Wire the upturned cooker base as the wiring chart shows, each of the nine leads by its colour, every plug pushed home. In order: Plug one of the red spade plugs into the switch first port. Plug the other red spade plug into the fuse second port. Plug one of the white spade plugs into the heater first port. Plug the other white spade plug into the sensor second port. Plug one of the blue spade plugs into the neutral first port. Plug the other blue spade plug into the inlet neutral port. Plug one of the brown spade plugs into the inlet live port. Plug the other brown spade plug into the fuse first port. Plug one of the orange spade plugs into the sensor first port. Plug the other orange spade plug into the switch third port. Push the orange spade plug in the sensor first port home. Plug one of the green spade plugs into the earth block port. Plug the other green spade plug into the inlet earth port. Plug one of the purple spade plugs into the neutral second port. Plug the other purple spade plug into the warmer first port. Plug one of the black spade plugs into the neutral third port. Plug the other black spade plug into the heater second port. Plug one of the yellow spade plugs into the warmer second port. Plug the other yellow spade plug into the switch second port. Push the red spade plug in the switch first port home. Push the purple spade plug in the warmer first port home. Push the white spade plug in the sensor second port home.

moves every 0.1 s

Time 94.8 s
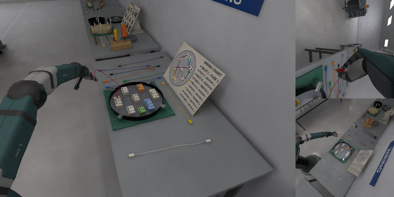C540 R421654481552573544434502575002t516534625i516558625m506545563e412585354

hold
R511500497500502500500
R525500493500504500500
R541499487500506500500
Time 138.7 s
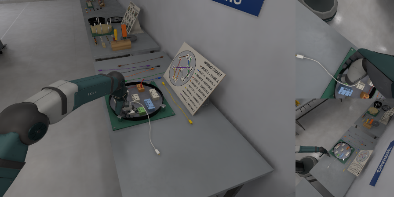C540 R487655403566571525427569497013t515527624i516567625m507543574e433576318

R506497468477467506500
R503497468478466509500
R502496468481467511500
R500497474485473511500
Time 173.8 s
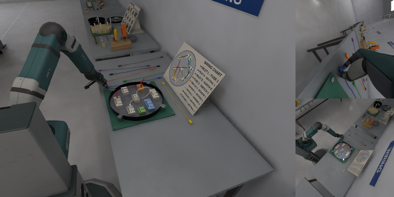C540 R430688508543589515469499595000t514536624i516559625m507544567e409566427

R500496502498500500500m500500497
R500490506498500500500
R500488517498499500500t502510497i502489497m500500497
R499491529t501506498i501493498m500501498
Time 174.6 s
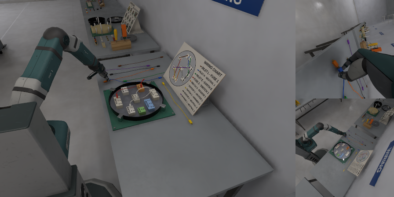C540 R429684528542590514466502594002t514535625i516559625m507545564e408573433

R495503540501498500500t501509497i501492497m500500499
R495506533t501510497i501490497
R496509520t502511496i502489496
R498511509t502512496i502488496
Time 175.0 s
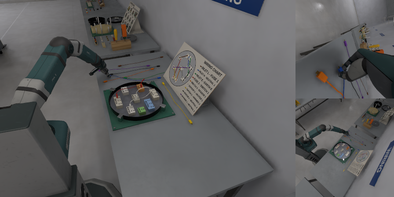C540 R428686541542590514464502593001t514536624i516559625m507545564e407585438

R499507502t501510497i501490497m500500499
Rt501507498i501493498
Rt501506499i501494499m500500501
Rt501508498i501493498
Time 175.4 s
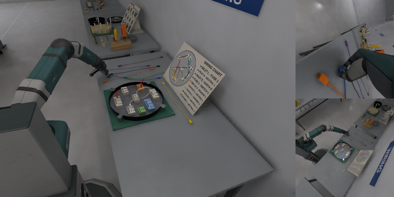C540 R428688542542589515464501593002t514535625i516558625m507545563e407586439

R500501500t501509497i501492497
R501501501498505505500t501509497i501493497m500500499
R502501501497512511500i501493498
R503502502497520517500t501506499i501495499m499500500
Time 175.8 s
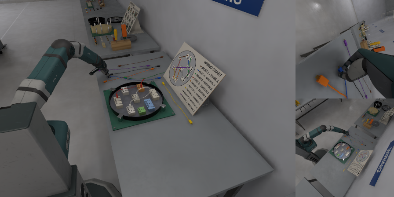C540 R428688542536593511471500596001t514535624i516558625m507545563e408587439

R504502502497526521500
R505503501498529523500m500500502
R505503500500531523500i500496499
R505504499503531523500m500500502
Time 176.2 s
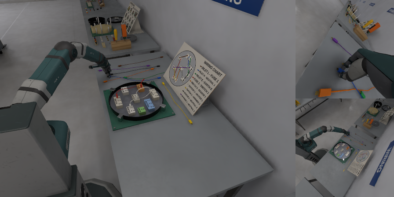C540 R428688542508600500510499600001t512535625i516558625m507545565e410590439

R504504499506532522500
R504504498508531522500t505505499m500499502
R503505497511530522500
R503506496514529522500
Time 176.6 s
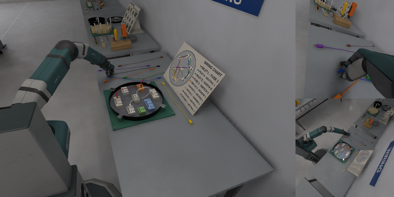C540 R429688542479597514551499586001t513536624i516560626m507544567e412587438

R503507496517528522500m500500501
R503508497520526521500
R504508497523523521500t501503499i501495498
R504509496526520520500
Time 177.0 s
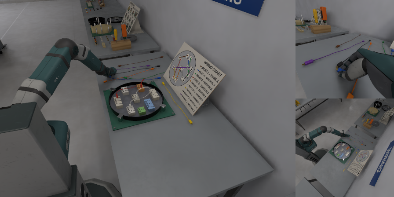C540 R429688542464579549579498561001t517536625i516560626m507544567e413586437

R504509497527517519500t498504499
R503508497524512515500
R503507497519508511500
R502505498511504506500
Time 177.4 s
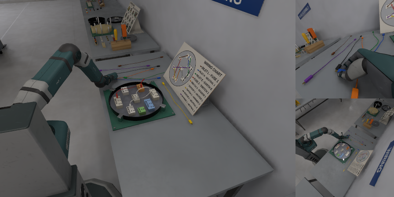C540 R430689542461549578589500545002t517535625i516559625m507544568e414593439

hold
hold
hold
R500501500t496507498i501494499m500500501
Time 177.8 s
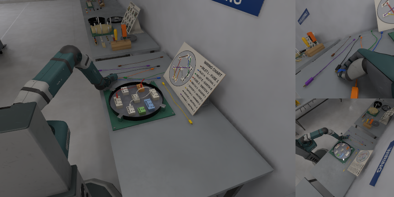C540 R431689542461545580590500544002t517535625i516559625m507544568e414594440

R500499500t496512496i501490497m499500500
R500493500t496516494i502486495m500501498
R502484500i502486495m500500497
R506469500499501499500t500513496i502487496m500500497
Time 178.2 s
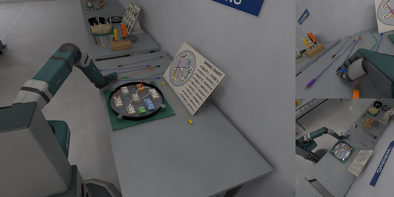C540 R431685542461546580590500544000t511536624i516558625m506544566e414592439

R512457499t502508498i501491497m500500497
R519448498498502498500t503507498i501492497m500501498
R524444497497503498500t503507498
R527442496496503498500t502508498
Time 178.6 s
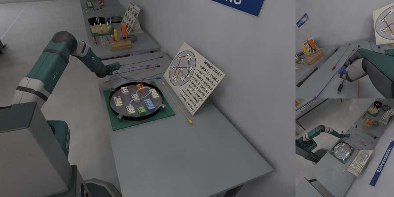C540 R439664541465549580591499541002t513535625i516558625m507545563e415576432

R527442496496503498500t502508498i501494498
R527442495496503498500
R527443495496503499500m500500501
R528442494496503499500i501493498
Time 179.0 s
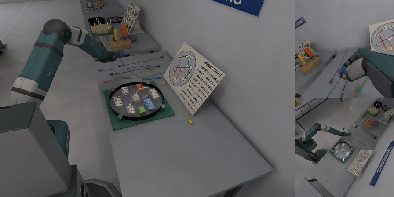C540 R451640539469554578593500537002t513535625i516559625m507545564e416561422

R528442494496503498500
R528443493496503498500
R529444492497503499500
R532446489497504499500
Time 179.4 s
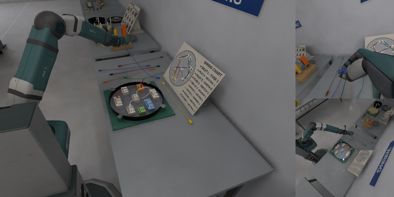C540 R462617536474559577595499532002t513535625i516559625m507545564e417552413

R535448487497504499500
R537449484497505499500
R537450483497505499500
R537450482497505499500
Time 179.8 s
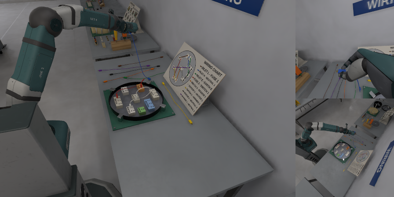C540 R477596529480562576597499526002t513535625i516559625m507545564e418547405

R536451480497505499500
R534455474497505499500
R531459466498506500500
R527464456498507500500
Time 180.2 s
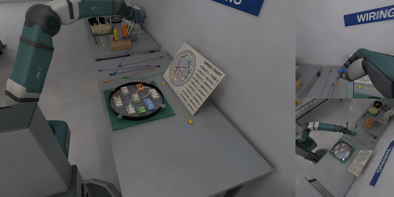C540 R491578518486565575598500518002t513535625i516559625m507545564e420544399

R523467449499507500500t502508498i501492498
R519469446499507500500
R517470446499507500500t502510497i502491497m500500499
R516470446498507500500t502511496i502489496
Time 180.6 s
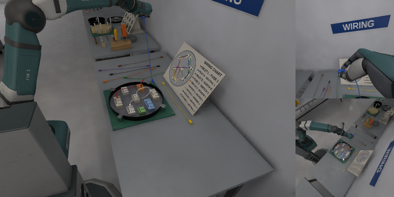C540 R498566496494566575600500508001t514535625i516559625m507545564e416537386

R514471448498507500500t501513496i502488496
R510476457499506500500t502514495i502487495m500500499
R506483469499504500500t502515495i502486495
R504492484499502500500
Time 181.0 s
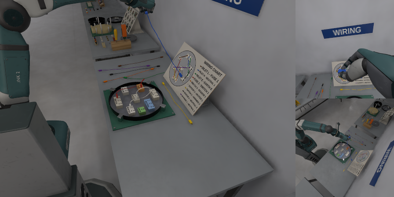C540 R502557480500567574600500501001t514536624i516558625m507545563e411533377

R502497494t501510497i501490497
Rt501507498i501493498
Rm500500501
hold
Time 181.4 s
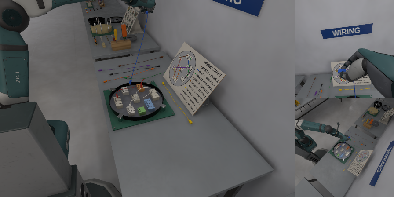C540 R502556479500567574600500500001t514536624i516559626m507545563e411533376

hold
hold
hold
hold
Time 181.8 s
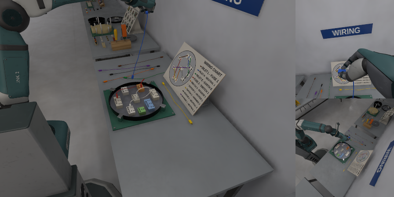C540 R502556479500567574600500500001t514536624i516559626m507545564e411533376

hold
hold
hold
hold
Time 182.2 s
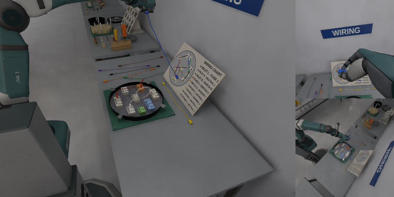C540 R502556479500567574600500500001t514536624i516559626m507545564e411533376

B499500500
B494500501
B485500502
B474500503
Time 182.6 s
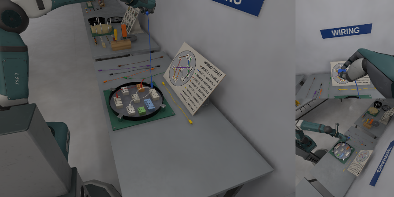C540 R503557476500567574600500501001t514536624i516559626m507545564e411533374

B463500504
B454500505
B446500506
B440500507
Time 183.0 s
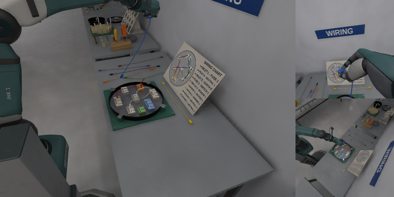C540 R506556459499567574600500502001t514536624i516559626m507545564e415533357

B434499507
B430499508
B428499506
B428500506
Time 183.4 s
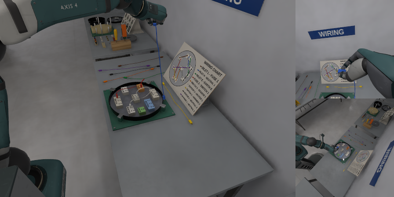C540 R511556433497567574600500504001t514536624i516559626m507545564e422533330

B429500506
B432500507
B437499507
B443499507
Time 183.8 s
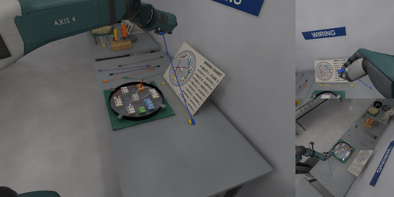C540 R516556409496567574600500506001t514536624i516559626m507545564e430533303

B451500505
B459500502
Rt502507498m500500501 B469500502
B479500503
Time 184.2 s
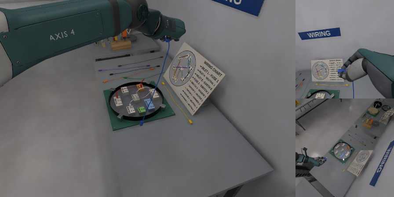C540 R520556394495567574600500507001t514535624i516559626m507545564e435533287

B490500501
hold
hold
hold
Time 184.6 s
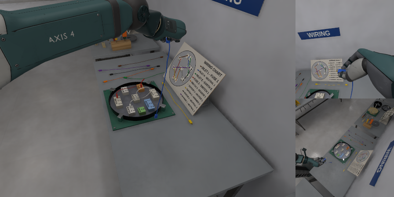C540 R520556394495567574600500507002t515535624i516559626m507545564e436533284

hold
hold
hold
hold
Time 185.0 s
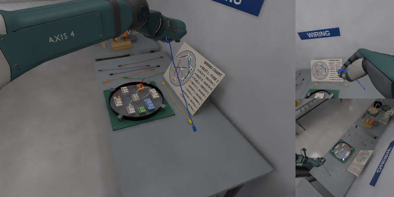C540 R520556394495567574600500507002t515535624i516559626m507545564e436533284

hold
hold
hold
R493501490
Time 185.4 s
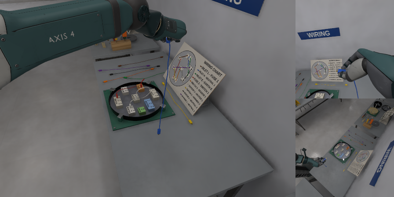C540 R520557393495567574600500507002t515535624i516559626m507545564e436533284

R485502478500501500500
R474503463
R467506455499501501500t500508498i501491497m500500499
R467513454498502503500t500510497i501489496
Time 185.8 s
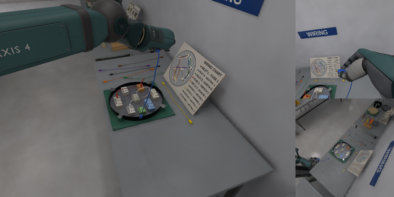C540 R509559378496567574600500505002t514535625i516559625m507545564e425530272

R469522457496502505500t501511497i502488496
R474534463493501506500t501513496i502487495m500500499
R478543471492500506500t502514496i503486495
R485547483496500503500t502515495i503485494
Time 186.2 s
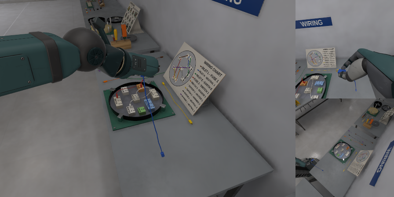C540 R499573364492572569600508504001t514535625i517558625m507545563e414530260

R490547494500499499500
R494547501503499497500
R495546505505498496500
R493542511504497496500
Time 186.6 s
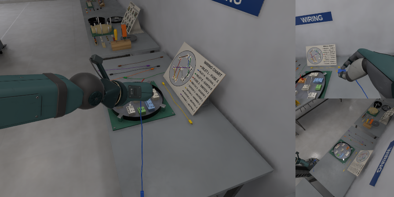C540 R496592365494568573600503506001t514535625i517558625m507545563e414530260

R491538517503496497500t502510497i501490497
R488534523501495499500t502507498i500494498
R486532527500494500500
R484531528500493500500m500500501
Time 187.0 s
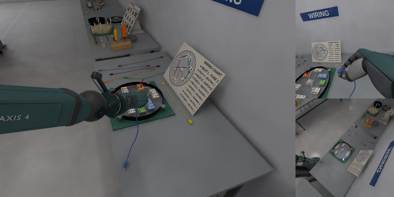C540 R491606374489568573599501514002t515535625i516558625m507545563e421529268

R483531528501493500500t501509498i501491497
R482531529501493500500t501510497i501490497
R481530531500493500500t501512496i501488496m500500499
R480530533500493500500t502513496i502487496
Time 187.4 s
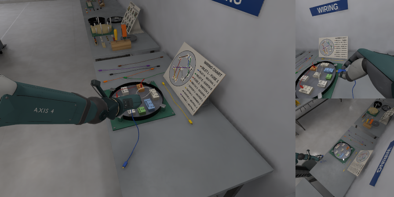C540 R484619386482568571597501524001t514535625i516558625m507545563e428531279

R479530535500493500500t502514496i503486495
R479531536500493500500t502515495i503485494
R478531537501493500500
R478532537501493500500
